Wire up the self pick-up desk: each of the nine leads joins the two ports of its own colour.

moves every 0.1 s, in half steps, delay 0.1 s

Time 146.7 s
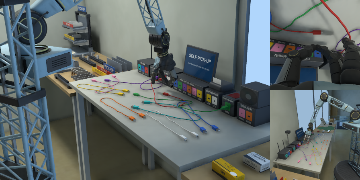C519 R540658729520594527429495570000t500492674i530594676m500508677r470595676e486493667

hold
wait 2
R483480489t500525485i500503499m500460473r500503499
R464462477500502500500t500510494i500514492m500479488r500514493
R452458473500520500500t500492500i500521487m500503499r500521487
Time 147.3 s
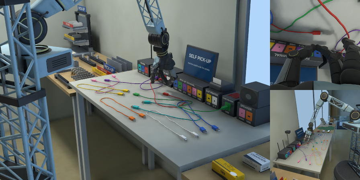C519 R537654727521594528429495571000t500492674i530598675m500508677r470599675e484489666

R450470476496538501500t500485501i500524484m500513501r500524484
R460480483497552503500i500518487r500516489
R472484487497556503500i500512492r500511492
R482488487497560503500t500495501i500505496e429486584
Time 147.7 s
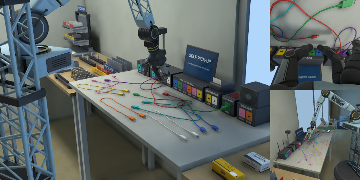C519 R529649723527594520455494589018t500479675i530622659m500520678r470623659e469480679

R485492493495562504500i500503498r500502498e432492581
R483492494495572504500e428498582
R480490492495580504500r500502498e425502584
R480490492497584503500r500503497e429508578
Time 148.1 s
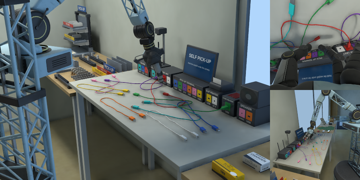C519 R526647721529596505500495600021t500477676i530625656m500521678r470622659e457479694

R484490491498588505500e435514571
R484490491498592507500
R483488494500594506500
R484490491502594506500
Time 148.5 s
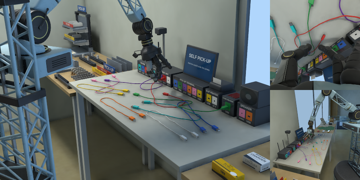C519 R522645719522597488560496580021t500477676i530625657m500521678r470622659e446482705

R488492490502594506500
R495494491502594506500
R505498496503594503500
R515502501505594502500
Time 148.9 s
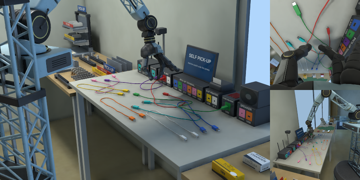C519 R520644717508598480597497525021t500477676i530625657m500521678r470622659e444487711

R521504505505592502500
R524506506505592502500
R522506507506592500500
R522506507506594498500
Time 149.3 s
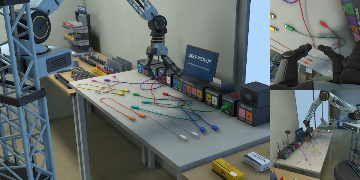C519 R524645719495598483592498461021t500477676i530625657m500521678r470622659e448495714

R522506507506594498500
R521508509505592496500
R522508507505592496500
R521508509504592494500e505524513
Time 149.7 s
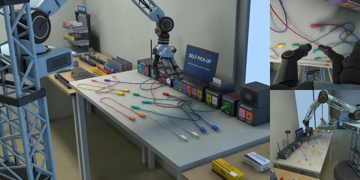C519 R528646721489599492549498413021t500477676i530625657m500521678r470622659e451500716

R522510509504594494500e502526516
R523514511502594493500
R522516509500594494500
R521520509500592494500
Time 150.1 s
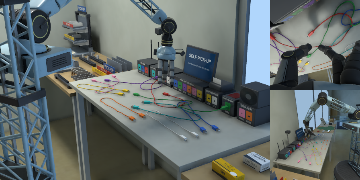C519 R533649723491600500484499401021t500477676i530625657m500521678r470622659e451506720

R521528511500590494500
R516538509500564496500
R512546504499530498500
R504536500
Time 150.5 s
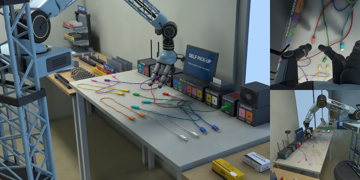C519 R537656724494600504442500418021t500477676i530625657m500521678r470622659e451513723

R503516501
hold
R500498500
hold
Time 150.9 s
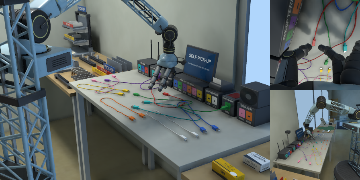C519 R537658725494600504442500418021t500477676i530625657m500521678r470622659e452515723

hold
R500518500501496497500
R503536501501494497500e507526506
R503550501500494500500
R501548504
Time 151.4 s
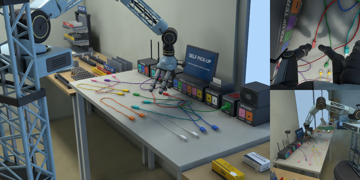C519 R537664725495600504445500417021t500477676i530625657m500521678r470622659e453519724

R501542502
R500530500
R499518498
hold
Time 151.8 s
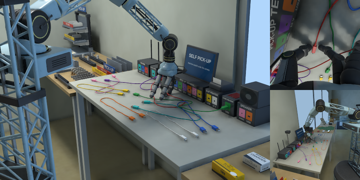C519 R537670725495600504445500416020t500477675i530625657m500521678r470622659e455523724

hold
Rt500503500m500497500r500502498
Rt500504500m500496500
hold
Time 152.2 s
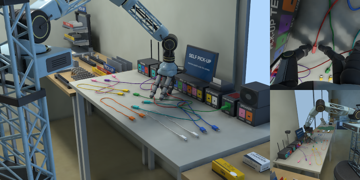C519 R537670725495600504445501416018t500478676i530625657m500519678r470621660e455523724

R499506498t500504500m500496500r500503497
Rt500504500m500496500
R497506497498500501500t500504500m500496500
Rt500504500m500496500
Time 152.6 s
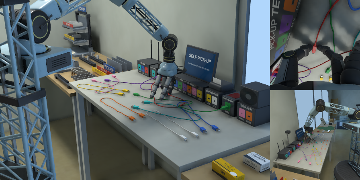C519 R538670725496600504445501416012t500480676i530625657m500515678r470621661e455523724

Rt500502500m500501500
Rt500506498i500498502m500491497r500503498
Rt500512495i500495505m500482492r500499501
Rt500517493i500492507m500475488r500495504
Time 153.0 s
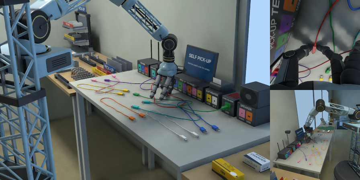C519 R538670725496600504445501416009t500481676i530624657m500514678r470622660e455523724

Ri500492507r500492506
R499502498i500492506r500492506
R499494498i500491507r500492506
R499484498t500517493i500493505r500492505
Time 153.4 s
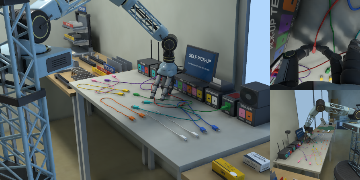C519 R537670725495600504445501416007t500482675i530611668m500512677r470613667e455523724

R499472498i500497502m500477489r500492505
R499462498
R500456500i500499501r500493504
R501452502i500498501
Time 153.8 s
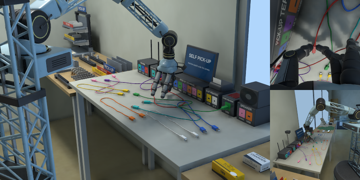C519 R537664725495600504445500416007t500482675i530608670m500512677r470605671e454520724

R500456500
R500468500i500500499r500496502
hold
hold
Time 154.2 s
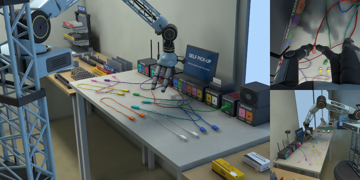C519 R537656725495600504445500416007t500482675i530602674m500512677r470599675e451513723

Ri500506496r500498501
R499500498
R496494501500496500500
R483472513500480500500
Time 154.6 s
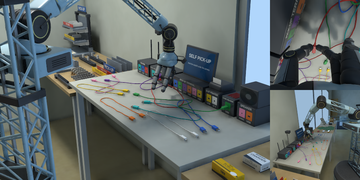C519 R537656725495600503446500416007t500482675i530603673m500512677r470598676e451513723

R469446525500458500500e464456501
R451428540500436500500e451440499
R439430548500418500500e445436497
R440438550500410500500
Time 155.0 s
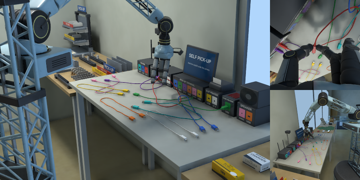C519 R528644732495600502484501401007t500482675i530603673m500512677r470597676e443502722

R443446547500408500500
R445454548499408503500
R449460551498408501500
R452466554500408500500
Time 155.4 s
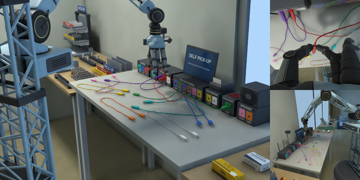C519 R518634742495600497547500412007t500482675i530603673m500513677r470597676e435492720

R454472554501408502500
R458478554501410502500
R460484558501410502500e482484498
R460490560500410500500e483488500
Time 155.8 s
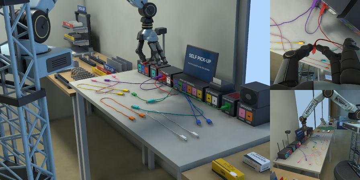C519 R509630753497600495591500458007t500482675i530603673m500513677r470597676e431486718

R462494559500408500500e489492498
R465498560500408500500
R467500561501410502500
R467504561501410502500
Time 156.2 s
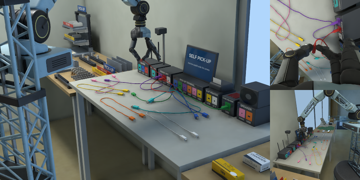C519 R502629765501600494598500521007t500482675i530603673m500513677r470597676e429485718

R469510561502410499500
R469516561502408499500
R470520562502408499500
R473524564501410502500
